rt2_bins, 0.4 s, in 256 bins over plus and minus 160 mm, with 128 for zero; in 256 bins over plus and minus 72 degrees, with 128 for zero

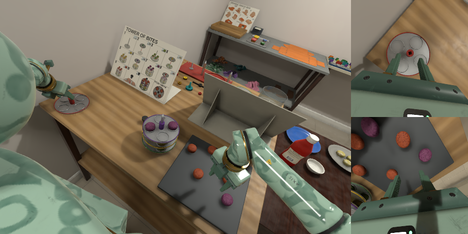R 400 -323 93, 0 0 -100, -65 -76 0, 49. L 513 414 67, 49 13 -86, 24 -97 -1, 46. Base. Camera 98 -188 605, 70 13 -70, 34 -93 16

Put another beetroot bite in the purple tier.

0 118 83 106 129 128 136 140 128 128 128 128 128 128 149 128 128 128
